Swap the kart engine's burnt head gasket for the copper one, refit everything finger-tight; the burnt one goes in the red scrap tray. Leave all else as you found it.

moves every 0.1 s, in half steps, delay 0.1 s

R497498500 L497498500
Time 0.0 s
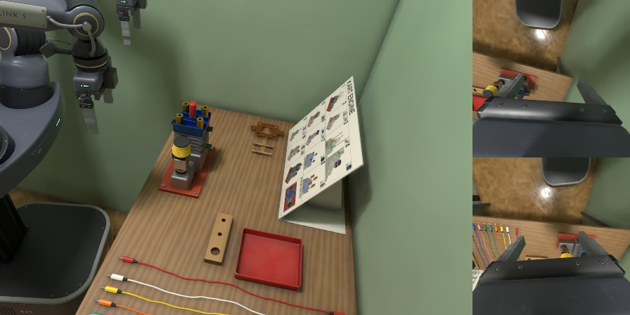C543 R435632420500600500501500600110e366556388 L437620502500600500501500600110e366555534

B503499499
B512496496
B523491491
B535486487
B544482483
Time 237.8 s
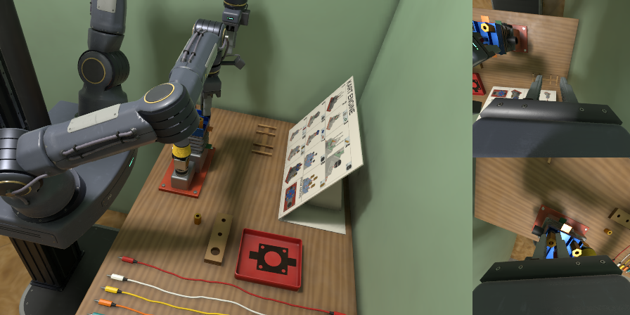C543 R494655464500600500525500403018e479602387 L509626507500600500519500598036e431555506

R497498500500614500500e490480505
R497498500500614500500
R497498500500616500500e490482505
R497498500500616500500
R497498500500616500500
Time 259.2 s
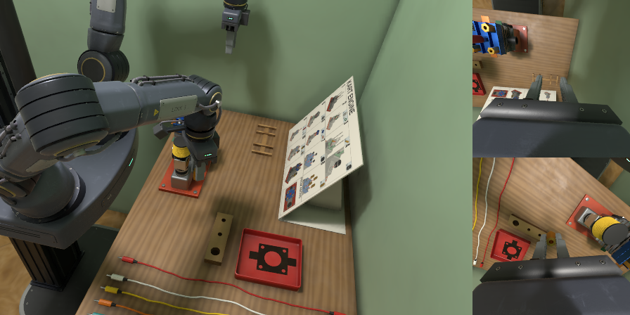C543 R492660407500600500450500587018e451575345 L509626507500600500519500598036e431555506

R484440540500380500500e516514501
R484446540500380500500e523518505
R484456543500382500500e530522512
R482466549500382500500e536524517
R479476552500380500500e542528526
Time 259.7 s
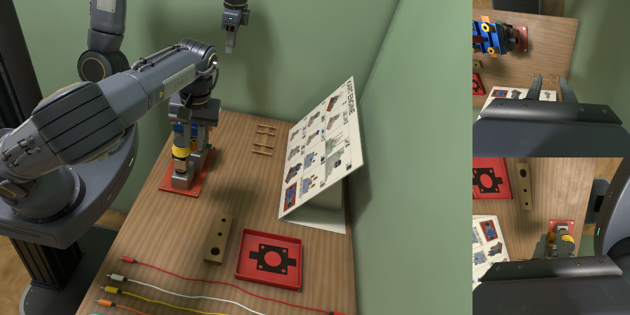C543 R489646417500600500400500498018e455579346 L509626507500600500519500598036e431555506

R478482556500380500500e545532531
R479490557500384500500e546534535
R476496560500382500500e547536544
R476500560500382500500e545536548
R476500560501382499500e543538551
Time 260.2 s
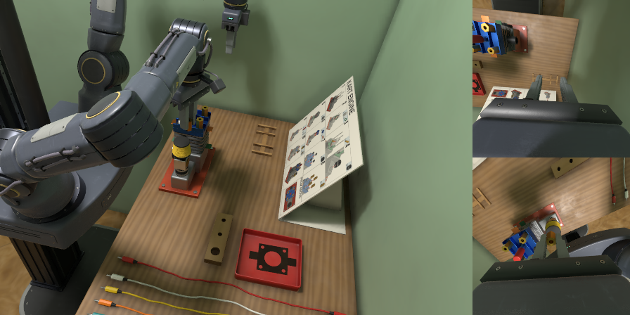C543 R483643432500600500453500412018e466587355 L509626507500600500519500598036e431555506

R476498563501380499500e538536555
R476498563500380500500e534536560
R476504557500386500500e530534559
R482514549500396500500e526536552
R486526536500412500500e521536536
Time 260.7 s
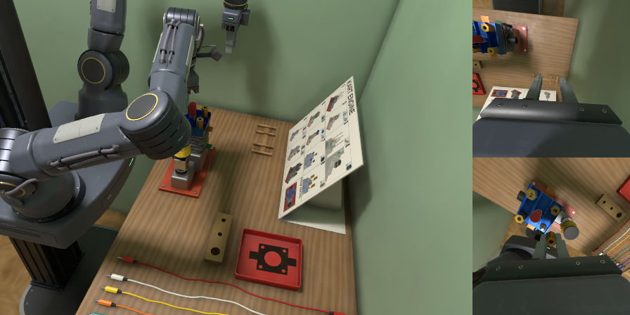C543 R478643448500600500553500415018e476596370 L509626507500600500519500598036e431555506

R491536521500438500500e516534521
R493532507503466500500
R497516500503486500500
R497502497500496500500
hold
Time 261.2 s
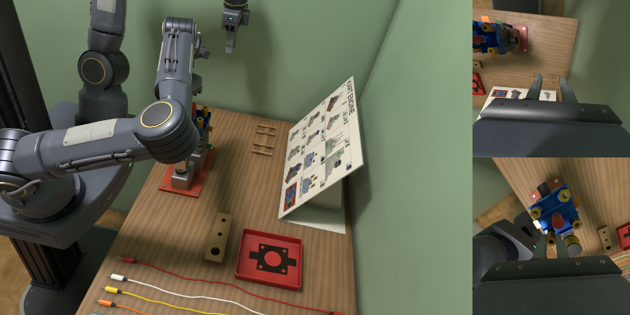C543 R477650452500600500582500443018e479603375 L509626507500600500519500598036e431556506

hold
R496500496
hold
R496508496
R497516497
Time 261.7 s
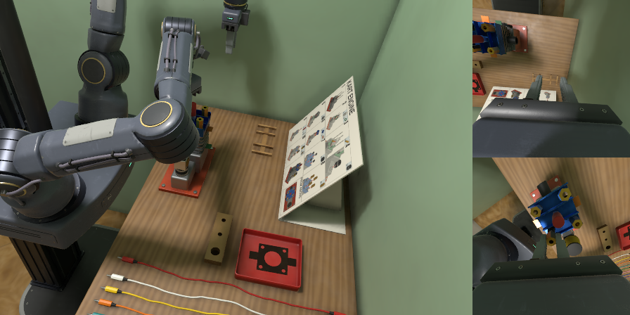C543 R476650452500600500582500443018e479603375 L509626507500600500519500598036e431555506

R497522497
R497520500
R497512500
hold
hold
R497504500500544500500e499496499
